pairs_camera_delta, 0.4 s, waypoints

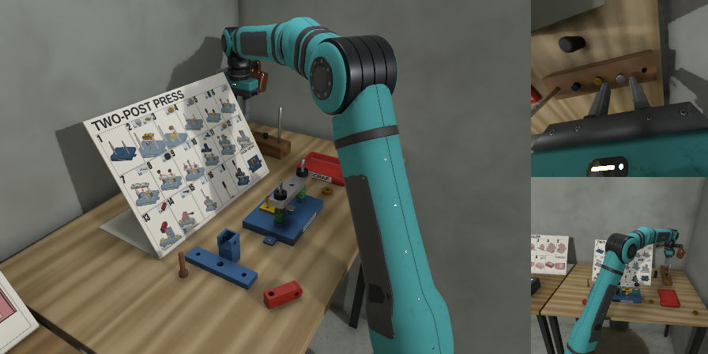R -80 -195 1185, -1 86 51, -83 -29 48, 34. Camera 530, 1 -86 -51

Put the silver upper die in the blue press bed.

position x=-2 y=+24 z=+16 rotation rx=+0.1 ry=+0.0 rz=+0.0 grip=-1
